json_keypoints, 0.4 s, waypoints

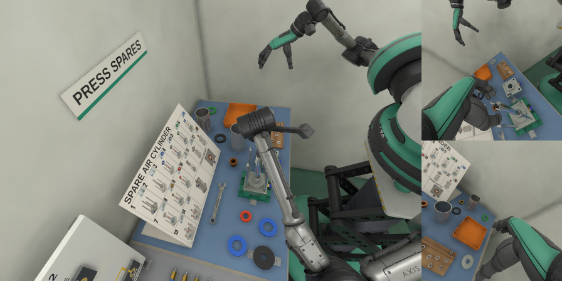R 412 -345 298, 0 0 -100, 100 0 0, 96, tips 15 -12 123, 21 106 124, 4 106 125, -13 107 122, -28 104 102. L 428 55 247, 0 0 -100, 0 100 0, 40, tips 15 -19 125, 24 -75 126, 6 -74 125, -10 -40 66, -21 -39 60. Base. Camera 426 465 729, 25 -63 -74, -96 -26 -10
{"right": {"points": [412.4, -344.7, 417.6, 354.4, -344.7, 297.6, 470.4, -344.7, 297.6], "thumb": [14.9, -12.0, 123.1], "index": [21.1, 105.6, 124.2], "middle": [3.9, 106.3, 125.3], "ring": [-12.5, 106.7, 121.6], "little": [-28.2, 104.3, 102.2]}, "left": {"points": [428.0, 55.0, 367.0, 428.0, 85.2, 247.1, 428.2, 25.3, 247.0], "thumb": [14.9, -19.4, 124.7], "index": [23.6, -74.8, 125.6], "middle": [5.9, -73.8, 124.8], "ring": [-10.0, -40.3, 66.1], "little": [-21.0, -39.1, 59.6]}, "base": [0.0, 0.0, 0.000]}

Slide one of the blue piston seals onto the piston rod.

{"right": {"points": [412.6, -344.3, 418.5, 354.6, -344.4, 298.5, 470.6, -344.5, 298.5]}, "left": {"points": [429.0, 54.5, 366.1, 428.4, 96.5, 246.4, 428.8, 14.2, 245.8], "thumb": [14.9, 7.9, 123.9], "index": [17.4, -102.3, 124.8], "middle": [5.2, -43.8, 86.0], "ring": [-10.0, -40.5, 65.8], "little": [-20.7, -39.1, 59.7]}, "base": [-0.1, -0.3, 0.000]}
